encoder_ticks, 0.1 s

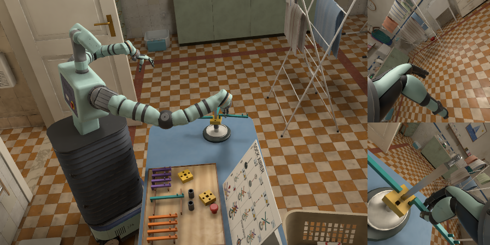R joints 53 61 -11 51 117 -95 -31, 597 -482 136, 6 -1 -100, 70 72 4, 7, tips 13 29 104, 20 48 105, 5 48 105. L joints 50 66 -33 122 81 -101 88, 506 241 150, 0 0 -100, -100 0 0, 81, tips 13 10 103, 18 -89 104, 3 -90 105. Torso joints 222. Base. Camera -289 -1672 1256, 37 70 -61, 84 -54 -10
2650,2745,1917,2626,3375,965,1690,7,13,29,104,20,48,105,5,48,105,2613,2795,1672,3436,2964,899,3052,81,13,10,103,18,-89,104,3,-90,105,222,0,0,2048

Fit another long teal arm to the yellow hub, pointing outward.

2646,2741,1918,2624,3370,972,1683,0,15,45,98,19,41,102,4,41,101,2613,2796,1672,3437,2965,899,3052,81,13,10,103,18,-89,104,3,-90,105,222,0,0,2048
